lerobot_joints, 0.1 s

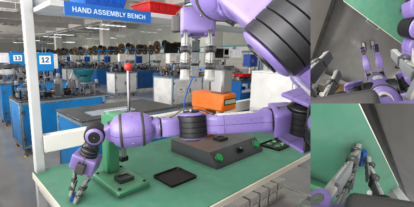R joints 116 28 -70 16 77 -67 -76, 903 -144 826, 35 -4 -94, 94 1 35, 16. L joints 159 61 -74 88 -52 115 -108, 485 54 1265, 0 0 -100, 0 -100 0, 128. Torso joints 322. Camera 513 720 1318, 11 -98 -17, -99 -11 0
{"right_j1.pos": 116.3, "right_j2.pos": 28.1, "right_j3.pos": -69.5, "right_j4.pos": 15.5, "right_j5.pos": 77.0, "right_j6.pos": -66.7, "right_j7.pos": -75.8, "right_grip.pos": 12, "left_j1.pos": 159.4, "left_j2.pos": 61.2, "left_j3.pos": -74.4, "left_j4.pos": 88.2, "left_j5.pos": -52.4, "left_j6.pos": 115.3, "left_j7.pos": -107.8, "left_grip.pos": 100, "t1.pos": 322.1}

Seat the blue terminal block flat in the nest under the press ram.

{"right_j1.pos": 115.4, "right_j2.pos": 34.0, "right_j3.pos": -71.2, "right_j4.pos": 29.8, "right_j5.pos": 74.4, "right_j6.pos": -68.7, "right_j7.pos": -64.5, "right_grip.pos": 0, "left_j1.pos": 159.5, "left_j2.pos": 61.1, "left_j3.pos": -74.4, "left_j4.pos": 88.3, "left_j5.pos": -52.3, "left_j6.pos": 115.3, "left_j7.pos": -107.6, "left_grip.pos": 100, "t1.pos": 322.0}
